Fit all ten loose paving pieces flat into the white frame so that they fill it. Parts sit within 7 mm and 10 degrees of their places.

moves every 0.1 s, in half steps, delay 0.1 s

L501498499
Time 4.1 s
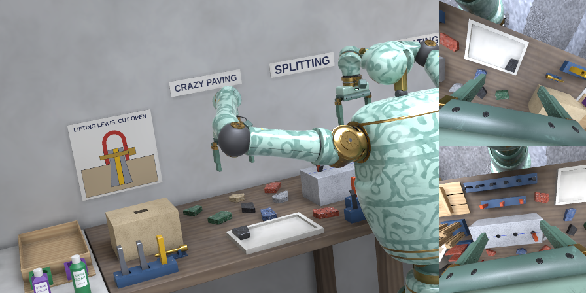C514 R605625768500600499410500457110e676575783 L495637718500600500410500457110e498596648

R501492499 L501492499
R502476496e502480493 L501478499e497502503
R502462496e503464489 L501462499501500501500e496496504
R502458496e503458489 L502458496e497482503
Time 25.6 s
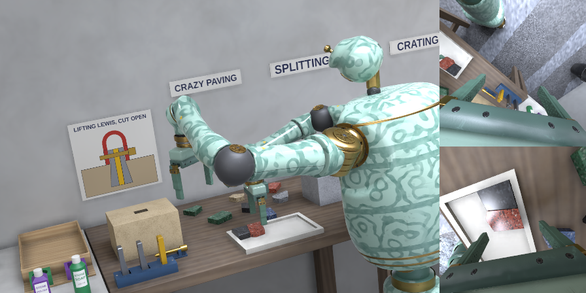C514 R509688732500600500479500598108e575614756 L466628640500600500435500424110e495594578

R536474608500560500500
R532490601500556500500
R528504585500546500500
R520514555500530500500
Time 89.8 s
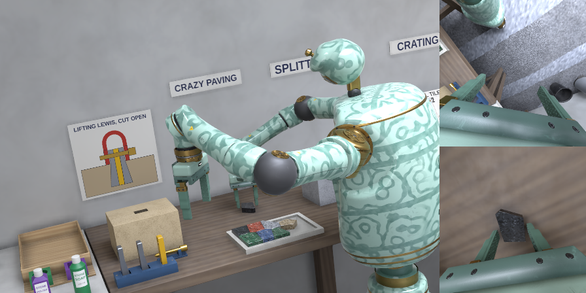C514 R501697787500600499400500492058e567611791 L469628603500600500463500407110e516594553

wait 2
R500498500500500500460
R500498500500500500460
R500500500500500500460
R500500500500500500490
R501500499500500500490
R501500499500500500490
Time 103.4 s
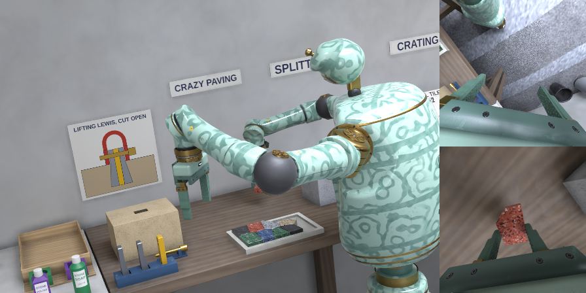C514 R516683796500600500597500477051e588615800 L469628603500600500463500407110e516594553

B488495514
R503496500 B475490528
B462485543
B453481554
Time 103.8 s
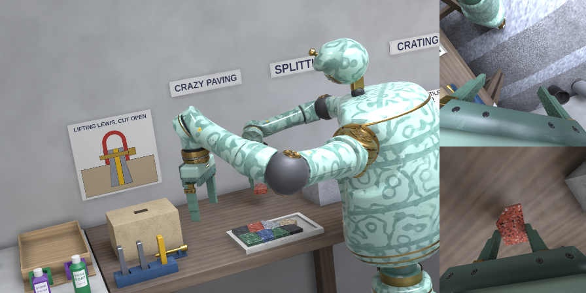C514 R516683792501600499598499481051e588615799 L476628597501600500467500406110e527594549

R504496499501500501500 B448478560
B446477562
B446478562
B451480557
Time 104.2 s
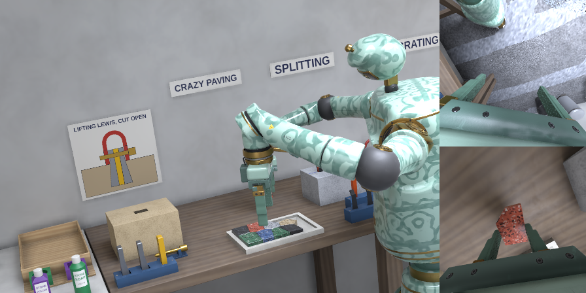C514 R519683775500600500600500499051e588614796 L515628576500600500484500401110e573594538

B458483549
B468487536
B481493522
hold
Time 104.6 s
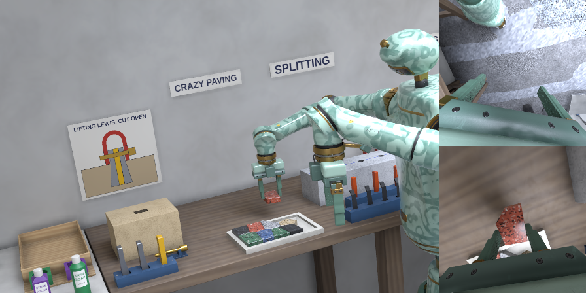C514 R524683762500600500599500514051e588615792 L550628565500600500499500400110e612594536

hold
hold
hold
hold
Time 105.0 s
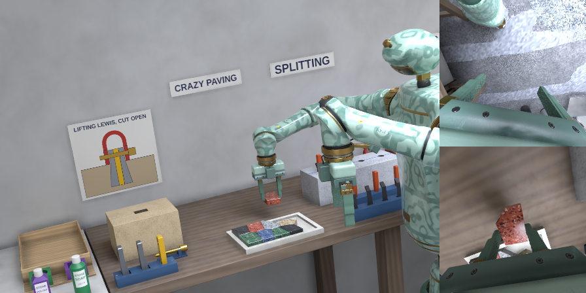C514 R523683760500600500599500515051e588615792 L552628564501600500500500400110e615594536

hold
hold
R509496486500498500500
R519492470500496500500
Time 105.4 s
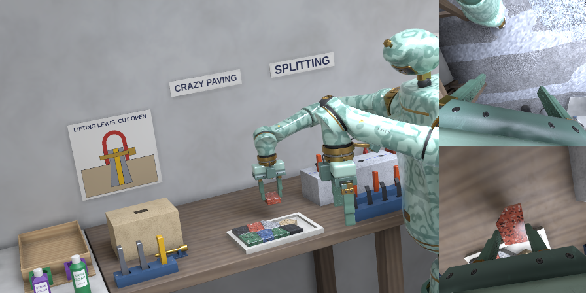C514 R524683761500600500599500515051e588615792 L552628564500600500500500400110e615594536

R530488443500494500500
R541486420500490500500
R550490406500488500500
R552496402500488500500
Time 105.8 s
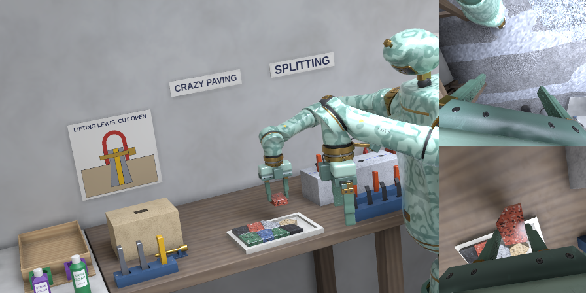C514 R530681749500600500598500520051e588614792 L552628564500600500500500400110e615594536

R553502398499488499500
R553510401499488499500
R547520415500488500500
R537526434500492500500
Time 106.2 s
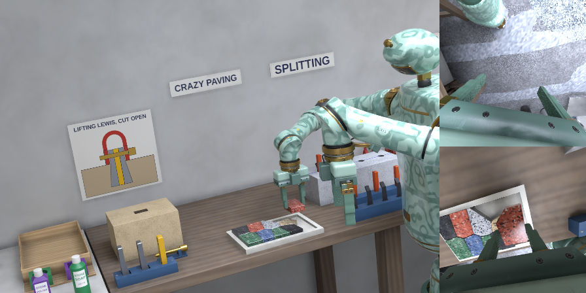C514 R542682727500600500596500529051e583617787 L552628564500600500500500400110e615594536

R523524460499496499500
R511518482
R503510494500498500500
R501502499
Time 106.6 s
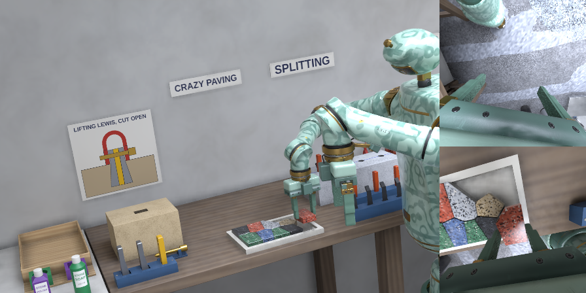C514 R548687718500600500594500533051e579621782 L552628564500600500500500400110e615594536

hold
hold
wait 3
R501500501
R501504504
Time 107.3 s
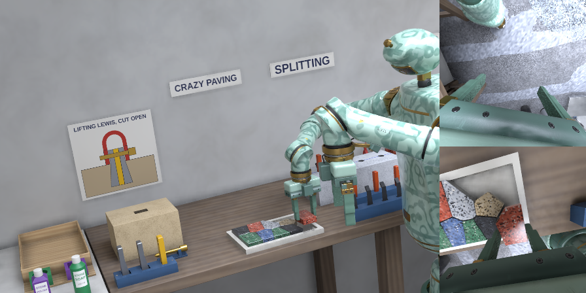C514 R548688717500600500594500534051e579621782 L552628564500600500500500400110e615594536

R501506504497500500500
R500506503
R501508501500500500500
R501508499
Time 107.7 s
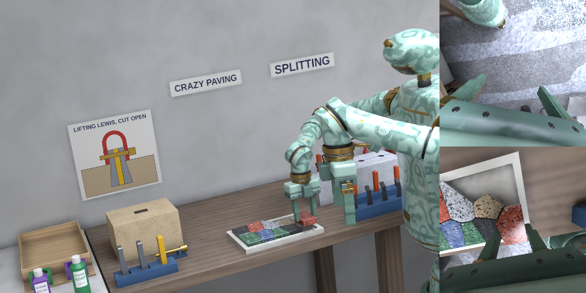C514 R547689718500600499594500533051e580622783 L552628564500600500500500400110e615594536

R500508500
R499508501
R499508501
R497508500
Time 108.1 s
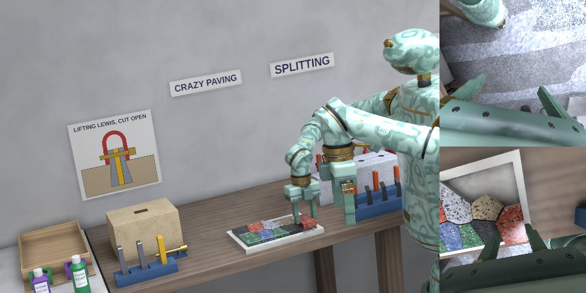C514 R547692718500600499594500534051e580623782 L552628564500600500500500400110e615594536

R500506500
R501504499
R500502497
hold
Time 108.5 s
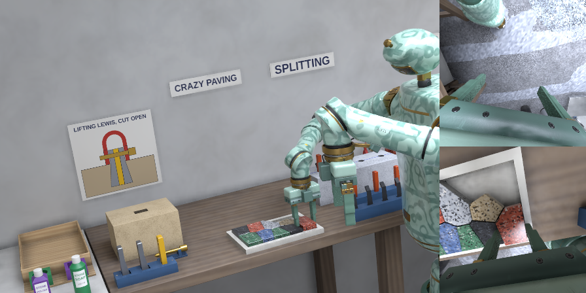C514 R547694718500600499594500534051e580624782 L552628564500600500500500400110e615594536

hold
hold
R501498501500500500510
R501498501500500500508
hold
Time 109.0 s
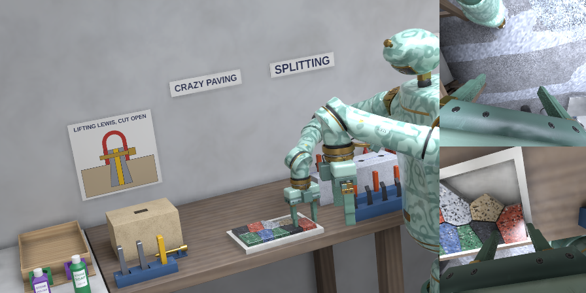C514 R547694718500600499594500534060e580624782 L552628564500600500500500400110e615594536

hold
hold
hold
R501486499
R501472501
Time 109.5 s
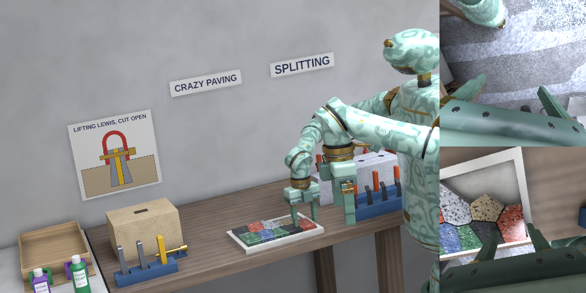C514 R547693718500600499594500534059e580624782 L552628564500600500500500400110e615594536

R498470510501496501500
R496474522501488501534
R495472551501472499500
R492464580501456499500e539454546
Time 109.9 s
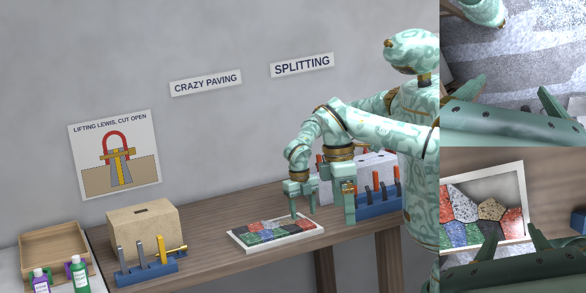C514 R546687722500600500592500540077e581621784 L552628564500600500500500400110e615594536

R489460601500446500500
R489462610499440499500
R491464616500438497500
R494464616501436499500
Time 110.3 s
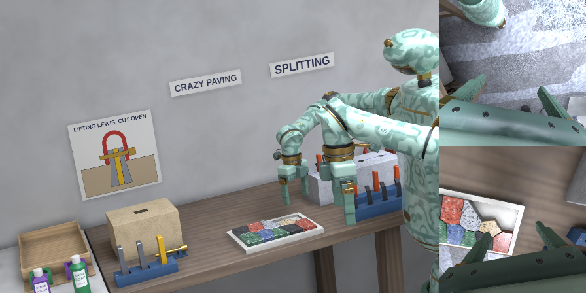C514 R543679744500600499567500574093e591612795 L552628564500600500500500400110e615594536

R497464616501434501500
R503466616500434500500
R508470617501434499500
R513472615501434499500
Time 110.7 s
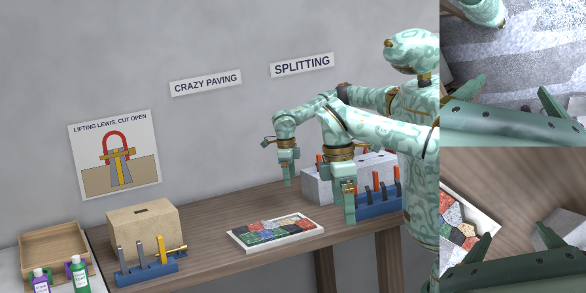C514 R542671770500600499524501597093e605607803 L552628564500600500500500400110e615594536

R518474616500432500500
R525476615500432500500
R531482615503432500500
R538490614503432500500
